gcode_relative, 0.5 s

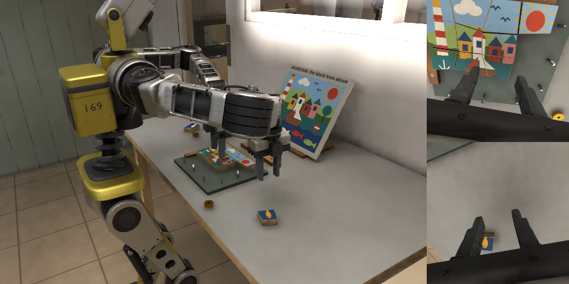R 338 -311 87, 0 0 -100, 100 -10 0, 42. L 299 -83 83, 1 5 -100, -12 -99 -5, 55. Base. Camera -198 -1014 601, 42 81 -42, 88 -48 -5

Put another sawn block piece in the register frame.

T2 G91 G1 X-0.2 Y-0.1 Z3.0 A-1.9 B0.2 C0.0 S55.2
